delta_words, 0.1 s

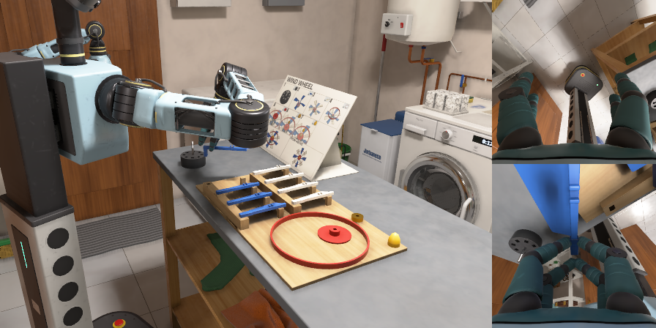R -117 419 1206, -36 93 4, -17 -3 -98, 5, tips 18 -10 130, 19 11 131, -19 7 129, -19 -3 129. L -552 337 1595, 0 100 0, 99 0 -12, 112, tips 19 66 131, 19 -66 131, -19 -66 131, -19 66 131. Base. Camera 553, 0 37 93, 100 0 0

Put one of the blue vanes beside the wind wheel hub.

R left 24 up 2 away 80 tipnear 1 cw 38 tipright 4 close 5t500526484i500462472m500467474r500532473 L right 0 tipaway 0 B500500500
